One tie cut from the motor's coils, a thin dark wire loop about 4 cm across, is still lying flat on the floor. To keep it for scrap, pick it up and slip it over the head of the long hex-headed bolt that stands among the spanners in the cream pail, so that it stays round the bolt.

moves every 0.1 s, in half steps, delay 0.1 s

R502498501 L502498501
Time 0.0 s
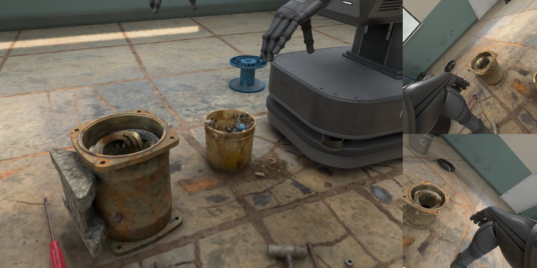C531 R484532468500600500405500468080t513490603i518589604m503590605r489590602l476588586e516477550 L542542408500600500595500532081t513510603i518411604m503410605r489410602l476412586e627477379

Lm500501500
Li498500500m500516499r500509501l500502501
Li496500500m500537488r500536496l502520506
Li496500500m501547468r502554473l505545497
Li497500500m502536463r502545457l506552473
Lm501516473r502521461l504534460
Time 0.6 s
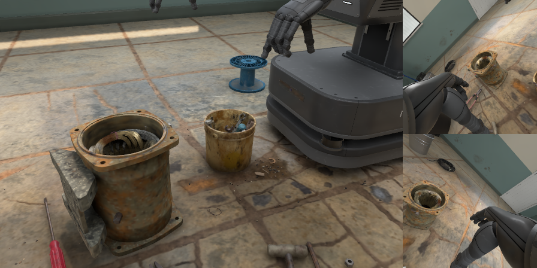C531 R484532468500600500405500468080t513490603i518589604m503590605r489590602l476588586e516477550 L542542408500600500595500532063t513510603i514411604m504459578r491463579l481457583e627477379

Lm501504488
Lm500501494l500500487
Lm500500496r500500498l500499497
L499498497500498500500m500500497r500500498l500499498
L497500480501492503500l501500498
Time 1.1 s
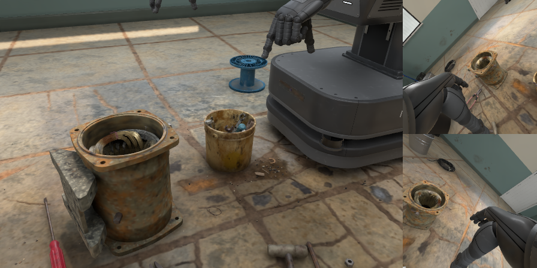C531 R484532468500600500405500468080t513490603i518589604m503590605r489590602l476588586e516477550 L542542408500600500595500533061t513511603i513411604m505463563r491467557l482467551e627477379

L495504450502480508500l500500499
L497510412505466512500r500499499e536550487
L500524376506452514500e547576484
L510548349510440515500e551602484
L518582338514432512500e546632486
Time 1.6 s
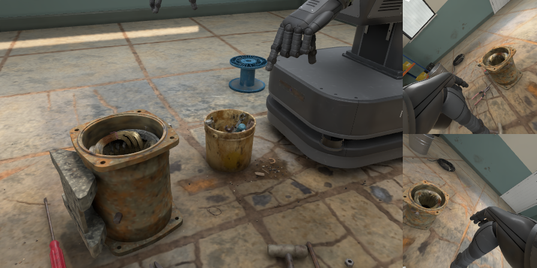C531 R484532468500600500405500468080t513490603i518589604m503590605r489590602l476588586e516477550 L541547386491599505581505558061t513511603i513411604m505463562r491466556l482467550e635489376

L525624346518428509500
Re500502500 L525668373520428501500e512678502
L515706415519434494500e485696515
L493728474518446487500e448706529
L462736537514462482500e413696544
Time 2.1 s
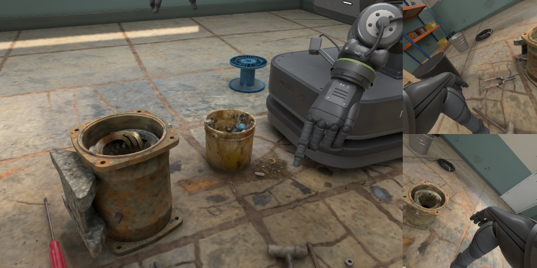C531 R484532468500600500405500468080t513490603i518589604m503590605r489590602l476588586e516477550 L544580365488598514549494587061t513511603i513411604m505463562r491466556l482467550e637525377

L433722587509478480500e382674560
L408692626500492479500e360646571
L390652648491504484500e350614579
L382608655483514489500e350584581
L383570648478518495500e360556580
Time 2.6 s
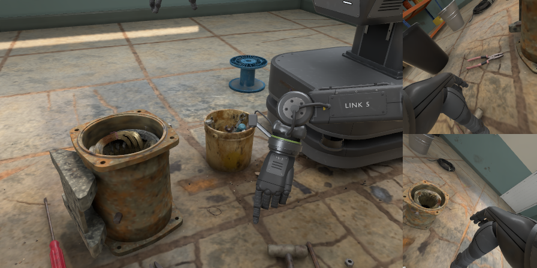C531 R484532468500600500405500468080t513490603i518589604m503590605r489590602l476588586e516477550 L527618389500599514541487590061t513511603i513411604m505463562r491466556l482467550e610554390

L395538630478520499500e378534571
L412518605478518502500e402518561
L435504576482516504500e429508544
L460498546
hold
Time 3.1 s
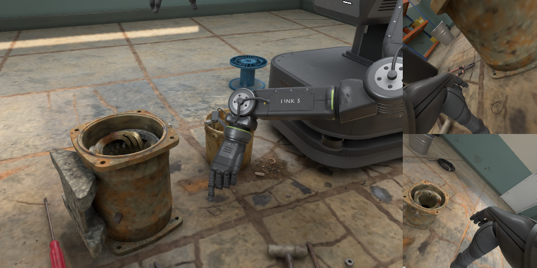C531 R484532468500600500405500468080t513490603i518589604m503590605r489590602l476588586e516477550 L509623409501600500552500585061t513511603i513411604m505463562r491466556l482467550e590558402

hold
hold
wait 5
L502514501t500496501i500504501
L502532501t500492501i500509500
L502550501t500489496i500512494
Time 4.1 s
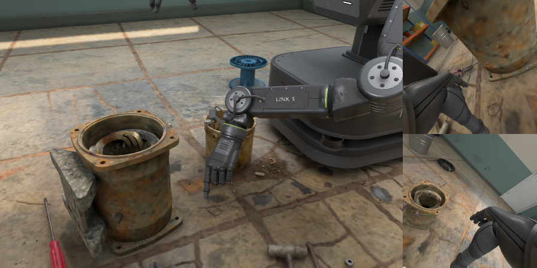C531 R484532468500600500405500468080t513490603i518589604m503590605r489590602l476588586e516477550 L509624410500600500552500585058t513508604i513414605m505463562r491466556l482467550e590559403

L500554500t500487490i500514487
L500550500t500488487i500511488
L500542500t500490490i500510493
L500526500t500492496i500501499
Lt500496500i501505498m500500499r500500499l501500499
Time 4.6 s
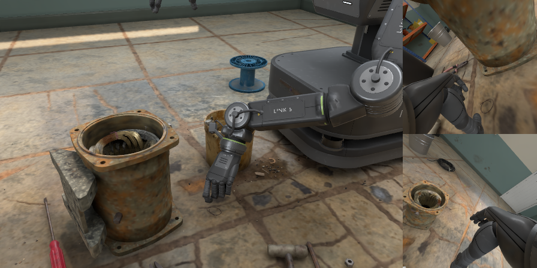C531 R484532468500600500405500468080t513490603i518589604m503590605r489590602l476588586e516477550 L509635410500600500553500585029t513490592i513434592m505463562r491466556l482467550e588562408

L502502501t500499499i500503499m500501500l501500500
Lt500495498i500505498l500500499
Lt501487496i502511497m500500498r500500498l500500498
Lt500499499i500501500m500499500r500500501l500500501
L500510500t500501500i500502501r500500501l500500501
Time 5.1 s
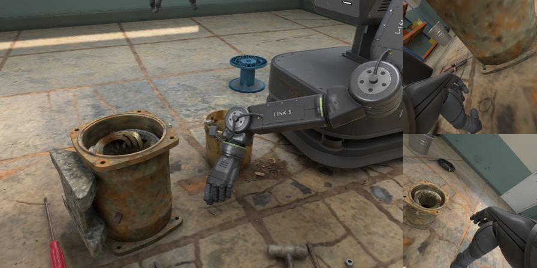C531 R484532468500600500405500468080t513490603i518589604m503590605r489590602l476588586e516477550 L509636410500600500553500585015t514480590i515442589m505464561r492466554l482467549e589562408

L501532498499498502500i499495502m500500501
R500500500 L504552497
L505564496499496502500
L504558497
L501542498
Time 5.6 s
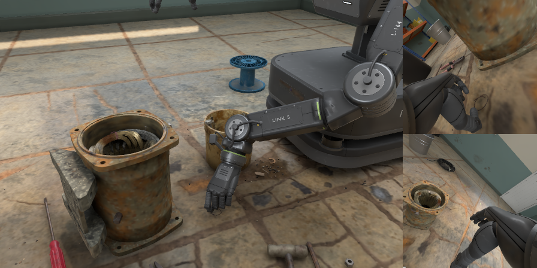C531 R484533468500600500405500468080t513490603i518589604m503590605r489590602l476588586e516477550 L510646409500600500551500586021t513484590i514438591m505463562r492466556l482467550e587565414

L500526500
L499514502
L502510501
hold
L502508501
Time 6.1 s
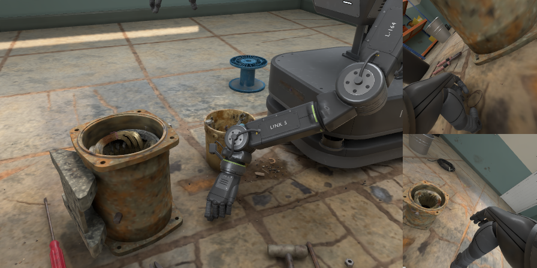C531 R484532468500600500405500468080t513490603i518589604m503590605r489590602l476588586e516477550 L510649409499600500551501586021t513484590i514438590m505463562r492466556l482467550e586566416

Lt501500501i500499502
hold
hold
L502504501t501500502i500499503
L502502501
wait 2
Li499499502
hold
L502504501i499498502
hold
Lt501495500i500505501
Li501505500
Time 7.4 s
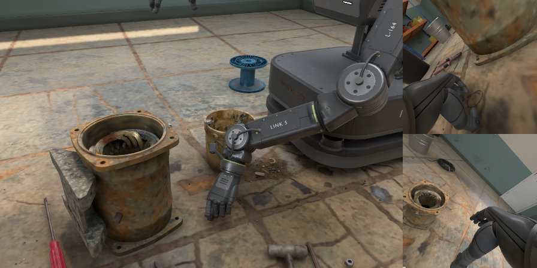C531 R484532468500600500405500468080t513490603i518589604m503590605r489590602l476588586e516477550 L509648409499600500551501586020t513483591i514438592m505463562r492466556l482467550e586566416

hold
Li501506500
Lt500498499
Li500505500
Lt500497500i500505500
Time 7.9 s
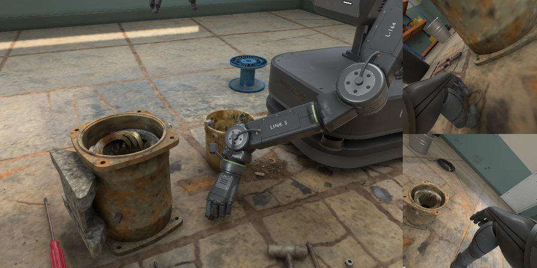C531 R484532468500600500405500468080t513490603i518589604m503590605r489590602l476588586e516477550 L509648409499600500551501586013t514478591i514443591m505463562r492466556l482467550e586566416

Lt500501500i500502500
Lt501498499i501504499m500500499r500500498l501500499
Lm500500497l501500498
Lt501497499i501505499r500500497
L501500503t500497499m500500497l500500498
Lm500500497r500500498l500500498
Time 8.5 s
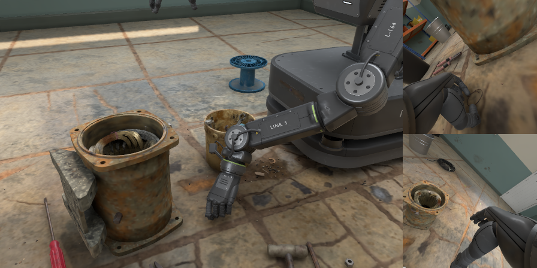C531 R484532468500600500405500468080t513490603i518589604m503590605r489590602l476588586e516477550 L510648409499600500551501586012t514478590i515443591m505463559r492466553l482467548e586566416

L502496501r500500498l500500498
L502492501m500500498l500499498e498494492
L502488501
L500484500t500496499i501505498r500499498
L500482500t500495499i501506498m500499498l500499498
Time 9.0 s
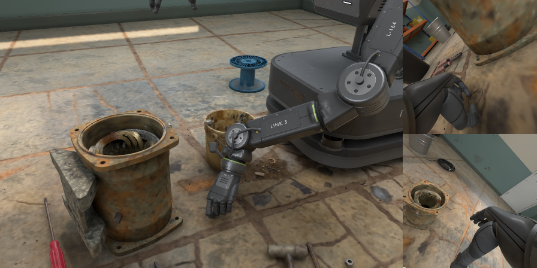C531 R484532468500600500405500468080t513490603i518589604m503590605r489590602l476588586e516477550 L510647409499600500551500586011t514478590i515445592m505463556r492466550l482466546e586565414

L500480500t500494498r500499498
L500478500m500500498r500499498
L500482500m500500498l500499499
L500488500
hold
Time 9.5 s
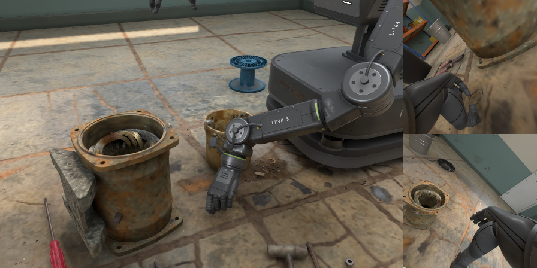C531 R484532468500600500405500468080t513490603i518589604m503590605r489590602l476588586e516477550 L510643409499600500551500586012t514477591i515445592m505463553r492465548l482465543e587564412

Li501507497r500499499l500500499
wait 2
L500496500500502500500
L500494500500504500500
L499490502497506501500
L501486503497510501500
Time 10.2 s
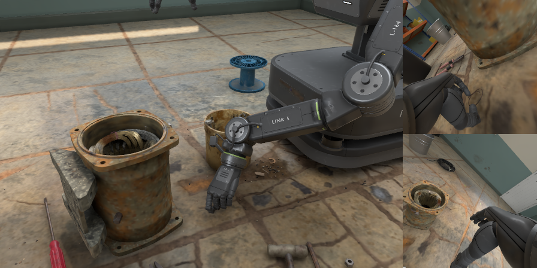C531 R484533468500600500405500468080t513490603i518589604m503590605r489590602l476588586e516477550 L510643409500600500552500585012t514477591i515445592m505462553r492464547l481465543e587564411

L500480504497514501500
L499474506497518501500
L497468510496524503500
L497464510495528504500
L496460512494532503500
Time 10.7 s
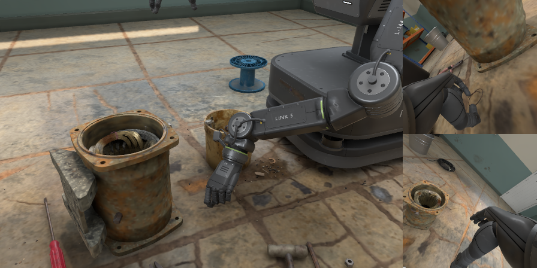C531 R484533468500600500405500468080t513490603i518589604m503590605r489590602l476588586e516477550 L509638410498600498562503579012t514477591i515445592m505462553r492464547l481465543e590562407

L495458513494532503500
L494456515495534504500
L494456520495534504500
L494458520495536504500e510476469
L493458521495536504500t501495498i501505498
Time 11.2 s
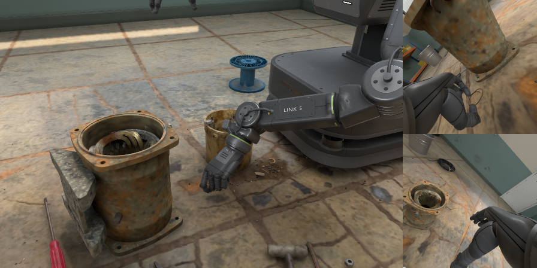C531 R484533468500600500405500468080t513490603i518589604m503590605r489590602l476588586e516477550 L508629414494600494580509559004t514473589i516451589m505462553r492464547l481465543e593558401

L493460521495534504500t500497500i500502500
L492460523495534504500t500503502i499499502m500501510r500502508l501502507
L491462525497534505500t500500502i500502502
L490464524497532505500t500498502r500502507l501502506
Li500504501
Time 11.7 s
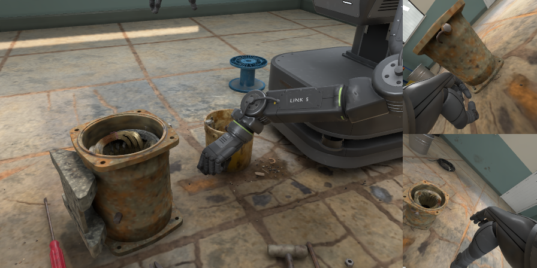C531 R484533468500600500405500468080t513490603i518589604m503590605r489590602l476588586e516477550 L506622418489599493591513540002t515472590i516452591m505464561r492466554l482467549e595554396

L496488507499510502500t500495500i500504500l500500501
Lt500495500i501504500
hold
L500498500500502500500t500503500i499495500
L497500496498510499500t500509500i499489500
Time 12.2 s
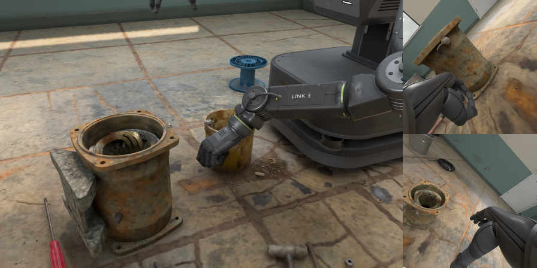C531 R484533468500600500405500468080t513490603i518589604m503590605r489590602l476588586e516477550 L505620420488599493593514533000t515467591i516456592m505464563r492466555l482467550e595553395

L494500494496522498500t499514500i497484500
L490502493492532498500t499514500i498486500
L486504492488540496500
L480510494485542494500
L478512495482544495500
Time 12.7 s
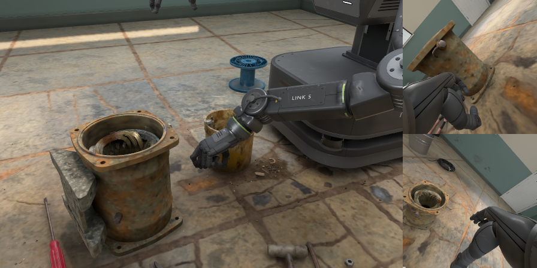C531 R484533468500600500405500468080t513490603i518589604m503590605r489590602l476588586e516477550 L504620418488599491598513515020t514483591i514438592m505463563r492466555l482467550e593550393

L474516498480544496500
L473520499477542497500
L470522502476542499500
L469524504473540499500
L467526507472538501500
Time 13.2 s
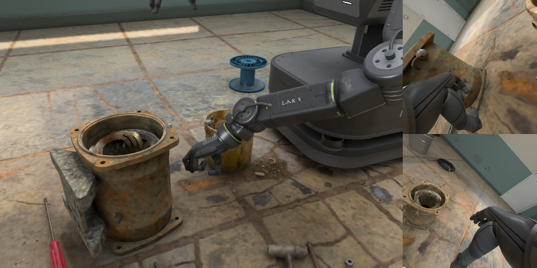C531 R484533468500600500405500468080t513490603i518589604m503590605r489590602l476588586e516477550 L498625418486597479598510482021t514484591i514438592m505463563r492466555l482467550e586548396

L465528506471536503500
L466530509469536506500
L465530511467534507500
L464530513466532509500
L463532514465530511500
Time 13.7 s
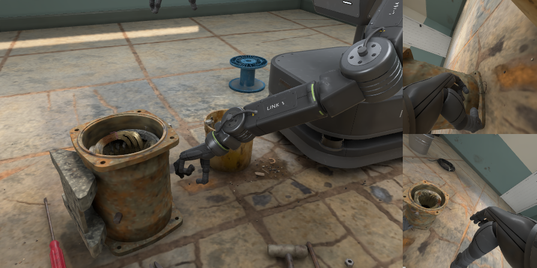C531 R484533468500600500405500468080t513490603i518589604m503590605r489590602l476588586e516477550 L490631419476590463589506456021t514484591i514438592m505463563r492466555l482467550e578550404

L462530516463528514500
L463530519464524517500
L471526516467518516500
L479520514473512513500
L491512509
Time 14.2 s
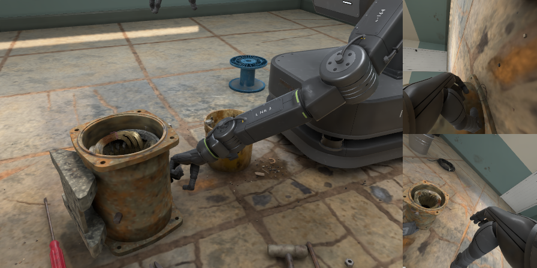C531 R484533468500600500405500468080t513490603i518589604m503590605r489590602l476588586e516477550 L482637421460576448580501440021t514484591i514438592m505463563r492466555l482467550e575558417

L495504504
hold
hold
hold
L492504498499500502500
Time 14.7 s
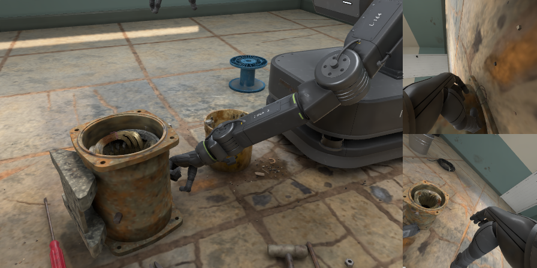C531 R484533468500600500405500468080t513490603i518589604m503590605r489590602l476588586e516477550 L481638422457572445579500438021t514484591i514438592m505463563r492466555l482467550e575560419

L487512495
L485520494
L491522495
L495518497499500502500
L500516500
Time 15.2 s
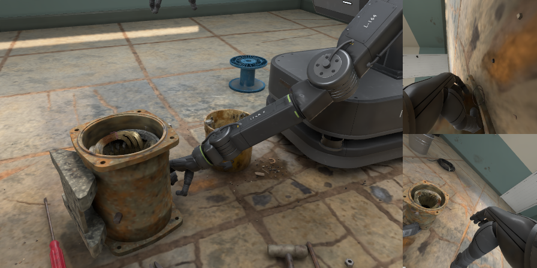C531 R484533468500600500405500468080t513490603i518589604m503590605r489590602l476588586e516477550 L478641421456571445578501438021t514484591i514438592m505463563r492467555l482467550e573562428

L503514499
L504514500
L505506498e497502514
L509502500e504500493
L513500500e511498479
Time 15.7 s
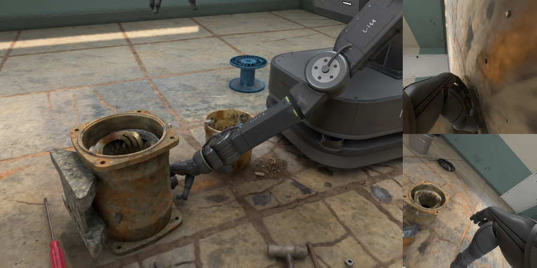C531 R484532468500600500405500468080t513490603i518589604m503590605r489590602l476588586e516477550 L479644421456571445578501438021t514484591i514438592m505463563r492466555l482467550e572563433

L519502503501498498500e516502470
L518502505
L518502505501500498500
L517502502
L514502503
